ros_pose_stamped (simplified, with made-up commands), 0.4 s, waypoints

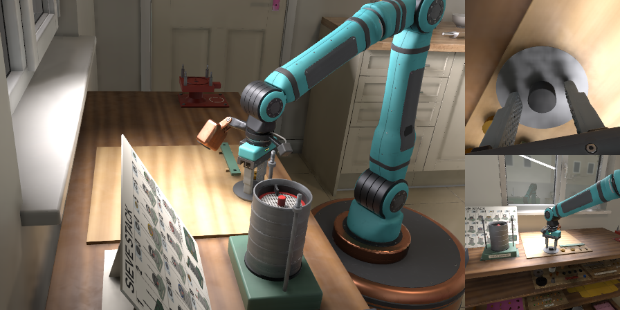R 598 126 34, 0 0 -100, 82 57 0, 50. Camera 1098 1099 647, -37 -82 -44, -93 37 7
pose: {position: {x: 0.5978, y: 0.1260, z: 0.0337}, orientation: {x: -0.463, y: -0.887, z: 0.001, w: 0.001}}
gripper: {position: 0.0496}

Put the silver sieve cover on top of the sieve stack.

pose: {position: {x: 0.5976, y: 0.1256, z: 0.0383}, orientation: {x: -0.463, y: -0.887, z: 0.001, w: 0.001}}
gripper: {position: 0.0196}
